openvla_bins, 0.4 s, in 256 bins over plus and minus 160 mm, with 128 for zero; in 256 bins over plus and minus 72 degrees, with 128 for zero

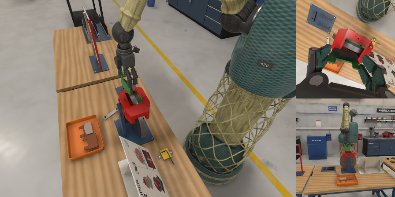R -101 -101 812, -1 69 72, 54 62 -58, 87. Base. Camera 944, 1 -69 -72

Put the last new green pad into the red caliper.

137 153 126 128 138 139 177 128 128 128
